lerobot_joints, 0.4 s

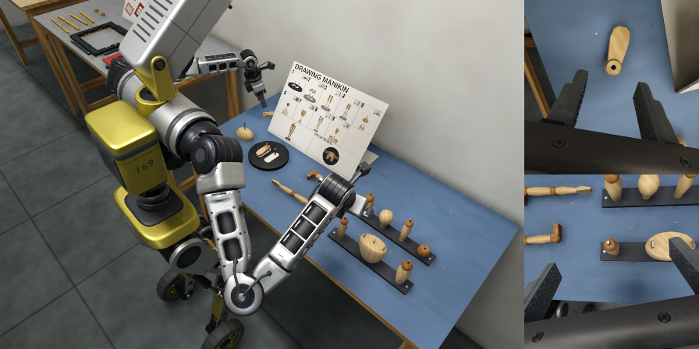R joints -34 43 55 133 -107 87 -11, 310 -417 223, 55 14 -82, 26 -97 0, 110. L joints 58 34 -59 65 -118 74 0, 589 252 81, 23 -10 -97, -41 -91 0, 48. Torso joints 415. Base. Camera -257 -738 979, 45 53 -72, 75 -66 -1
{"right_j1.pos": -33.9, "right_j2.pos": 43.0, "right_j3.pos": 55.0, "right_j4.pos": 133.0, "right_j5.pos": -106.6, "right_j6.pos": 87.1, "right_j7.pos": -11.2, "right_grip.pos": 100, "left_j1.pos": 57.9, "left_j2.pos": 34.0, "left_j3.pos": -59.4, "left_j4.pos": 64.9, "left_j5.pos": -118.4, "left_j6.pos": 74.1, "left_j7.pos": -0.2, "left_grip.pos": 43, "t1.pos": 415.5, "forward.pos": 0.0, "left.pos": 0.0, "turn_left.pos": 0.0}

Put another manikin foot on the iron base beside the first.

{"right_j1.pos": -33.9, "right_j2.pos": 43.0, "right_j3.pos": 55.0, "right_j4.pos": 133.0, "right_j5.pos": -106.5, "right_j6.pos": 87.1, "right_j7.pos": -11.2, "right_grip.pos": 100, "left_j1.pos": 56.9, "left_j2.pos": 32.0, "left_j3.pos": -60.0, "left_j4.pos": 61.1, "left_j5.pos": -118.9, "left_j6.pos": 71.3, "left_j7.pos": -2.1, "left_grip.pos": 43, "t1.pos": 415.5, "forward.pos": -0.1, "left.pos": 0.0, "turn_left.pos": 0.0}
